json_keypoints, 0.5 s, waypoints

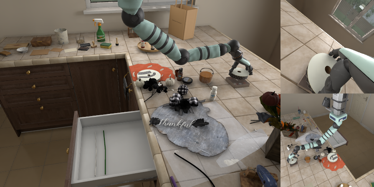R 127 711 1001, 0 0 -100, 20 98 0, 96, tips 15 -16 120, 27 115 118, 5 114 121, -17 110 119, -40 102 103. Base. Camera 968 -341 1672, -75 30 -59, 37 93 0
{"arm": {"points": [127.0, 711.2, 1121.2, 115.8, 654.6, 1001.0, 138.8, 768.3, 1001.4], "thumb": [15.4, -16.3, 120.0], "index": [27.0, 115.1, 118.4], "middle": [5.0, 113.9, 121.0], "ring": [-16.5, 110.3, 118.8], "little": [-39.7, 101.8, 103.3]}, "base": [0.0, 0.0, 0.000]}

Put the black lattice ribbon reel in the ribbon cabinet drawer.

{"arm": {"points": [127.9, 716.7, 1201.9, 116.7, 659.9, 1081.8, 139.6, 773.6, 1082.0], "thumb": [15.4, -8.4, 122.0], "index": [27.2, 111.1, 120.1], "middle": [5.0, 110.1, 122.0], "ring": [-16.6, 110.7, 118.9], "little": [-40.6, 105.3, 100.6]}, "base": [-0.1, -0.1, 0.000]}
